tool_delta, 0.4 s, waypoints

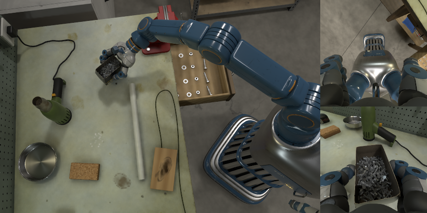R -209 936 420, -73 50 -46, -53 0 85, 63, tips 0 -45 116, 16 37 117, -15 44 118. L 406 719 -120, 0 100 0, -79 0 61, 115, tips 0 72 116, 15 -71 117, -15 -71 117. Camera 1944, -1 96 26, 100 1 0

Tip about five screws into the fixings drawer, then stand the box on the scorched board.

R470443426521500488486t500522494i500479493m500491499 L500499500500500500500
